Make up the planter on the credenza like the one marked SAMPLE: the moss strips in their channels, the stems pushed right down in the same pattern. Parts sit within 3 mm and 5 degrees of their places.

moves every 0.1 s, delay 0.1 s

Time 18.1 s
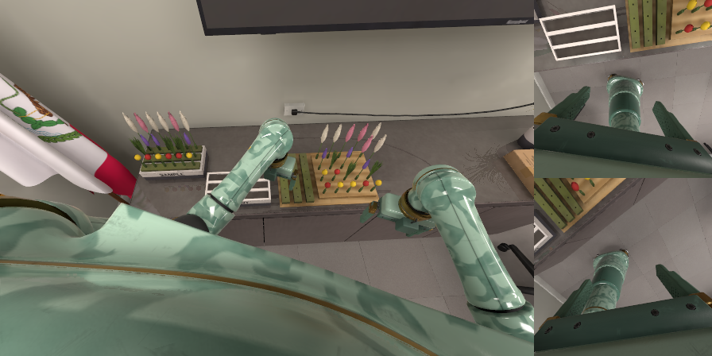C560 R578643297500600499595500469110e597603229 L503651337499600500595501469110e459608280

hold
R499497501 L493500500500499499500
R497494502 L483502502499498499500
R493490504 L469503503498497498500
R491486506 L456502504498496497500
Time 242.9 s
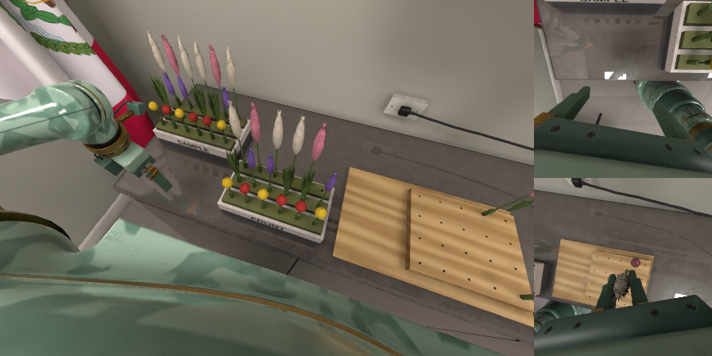C560 R651582305497594535600499509021e635541217 L428612319503600505584501446110e367552274

R445498508499485501500
R445501509500485501500
R446503509500486500500
R446503509500487500500
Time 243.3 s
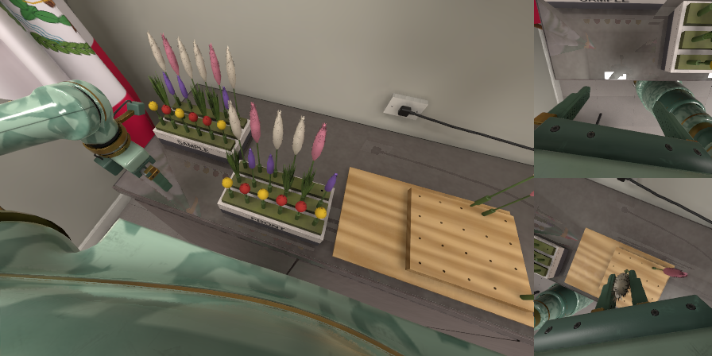C560 R628582308490594533595500531021e635541218 L428612319503600505584501446110e367552274

R446503509500487501500
R446504509500487501500e498502522
R447504509500488501500e497503524
R447503508500489500500
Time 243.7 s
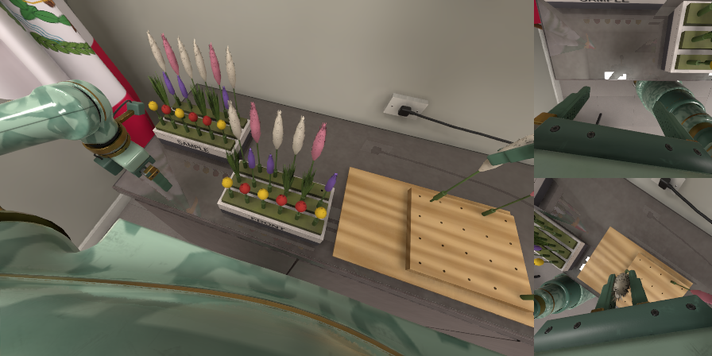C560 R604583312484594530587500549021e634543226 L428612318503600505584501446110e367552273

R447503507500489500500
R446503507500488500500
R446503507500487501500
R447503507500486501500
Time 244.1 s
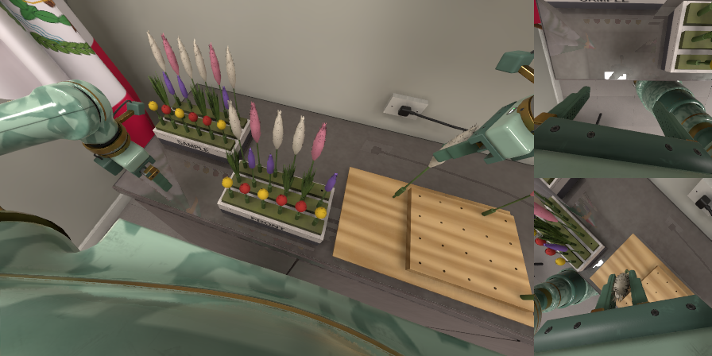C560 R580585316479594526578500563021e631546239 L428612318503600505584501446110e367552274

R447504507500486500500
R447504508500485500500
R447505509500484500500
R450505509501486501500
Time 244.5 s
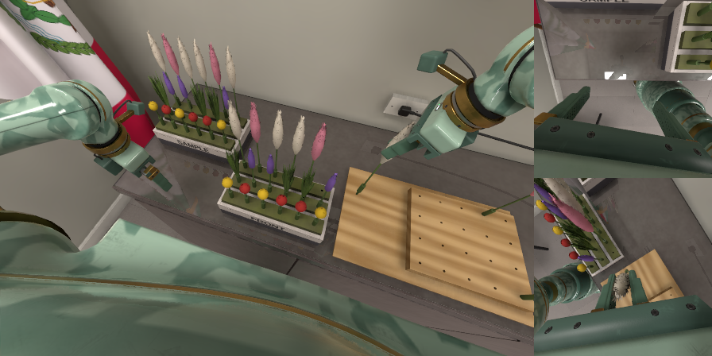C560 R557587319473594520561500579021e624549256 L428612318503600505584501446110e367552274

R455504509501489501500
R466502507500493500500
R478501505
R489500503
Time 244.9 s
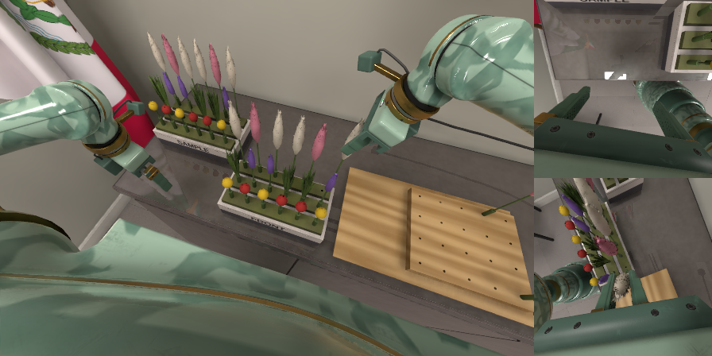C560 R539589322471594516549500587021e613551270 L428612318503600505584501446110e368552273

hold
hold
hold
hold
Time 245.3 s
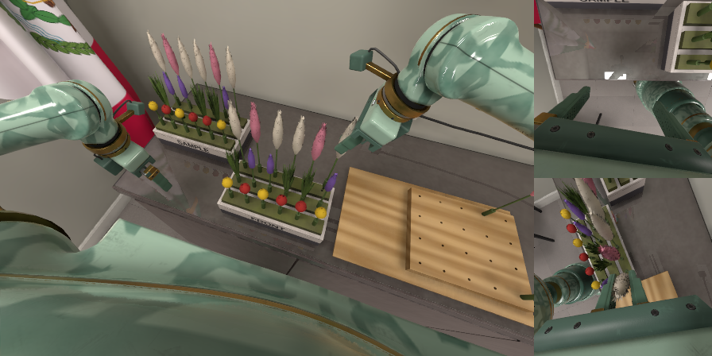C560 R537589323470594517549500587021e611551272 L428612318503600505584501446110e367552273

R500501499
R500503500
R500504500
R500504500
R500505500
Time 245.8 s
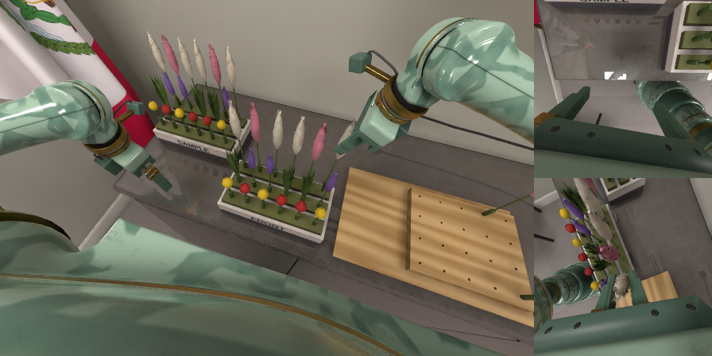C560 R537590323470594517550500587021e611552272 L428612318503600505584501446110e367552273

R500505500
R500505499
R500505499
R500505499
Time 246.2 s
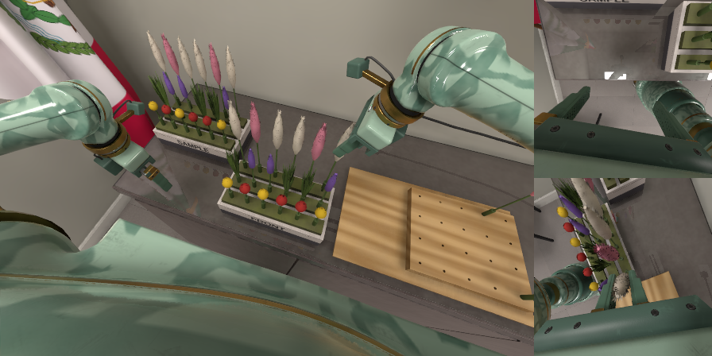C560 R537592323470594517549500587021e611553272 L428612318503600505584501446110e367552273

R500505500
R501505500
R501505499
R500505499
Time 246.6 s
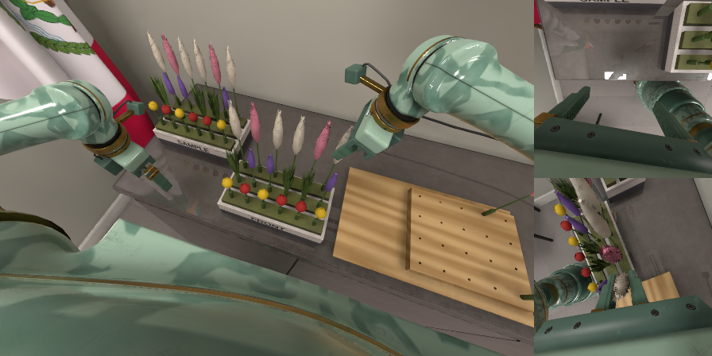C560 R537595323470594517549500587021e611555271 L428612318503600505584501446110e367552273

R500505499
R500504500
R500500500
hold
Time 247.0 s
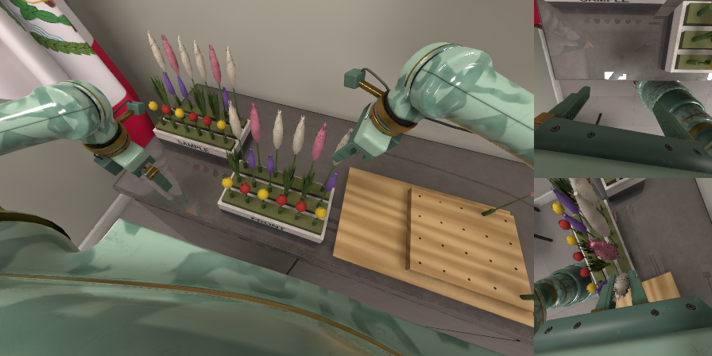C560 R537596323470594517550500587021e611556271 L428612319503600505584501446110e367552274

hold
hold
hold
hold
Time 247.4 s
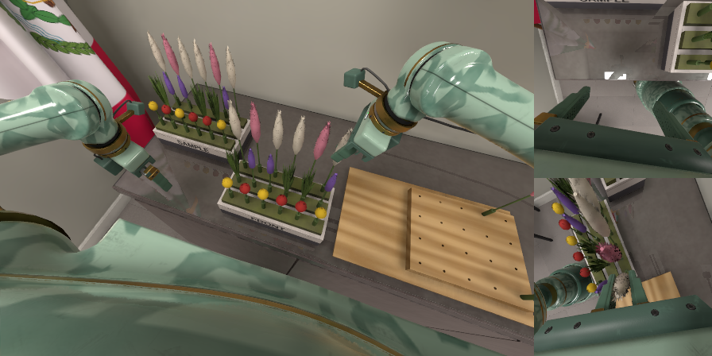C560 R537596323470594517549500587021e611556271 L428612318503600505584501446110e367552273

hold
hold
R500500500500500500524
hold
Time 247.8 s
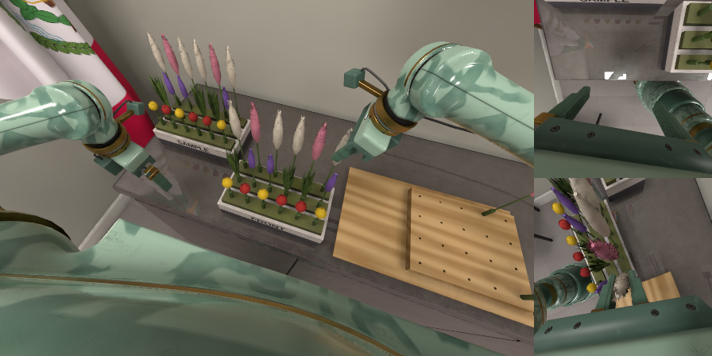C560 R537596323470594517549500587021e611556271 L428612318503600505584501446110e367552273

hold
hold
R500498499
R501491499500503500500
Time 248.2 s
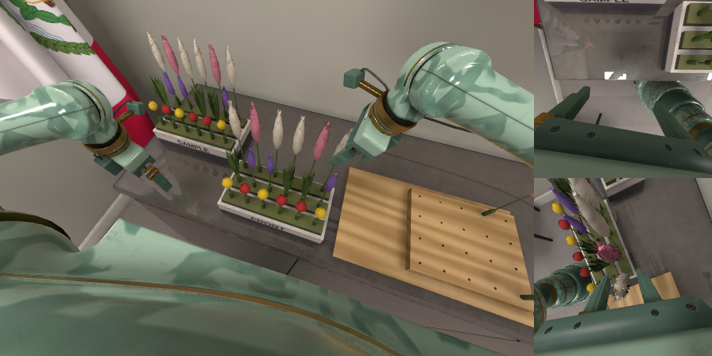C560 R537596323470594517549500587045e611556271 L428612318503600505584501446110e367552273

R501484499500506499500
R502479499498510496500
R502477499495513494500
R502477499494515493500
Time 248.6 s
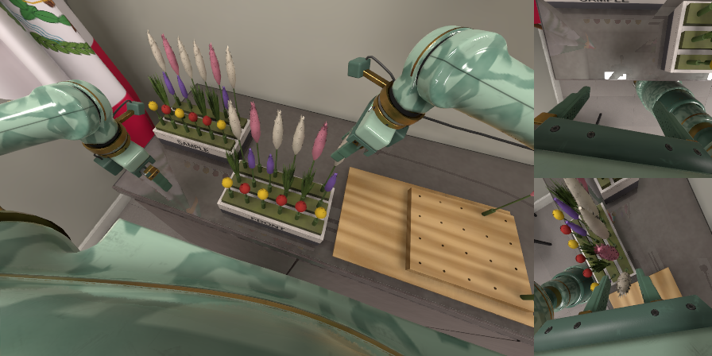C560 R538590323474595518557500582045e611550273 L428612318503600505584501446110e367552273

R500478499494515493500
R497478500493514493500
R492478502492513493500
R487480503491513493500
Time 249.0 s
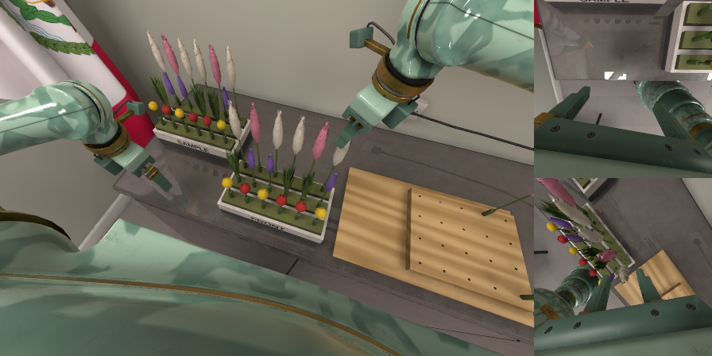C560 R538581323488598513574500567045e606535279 L428612318503600505584501446110e367552274

R484484503492514494500
R483489503494515496500
R484494503496516498500
R485497503498514499500
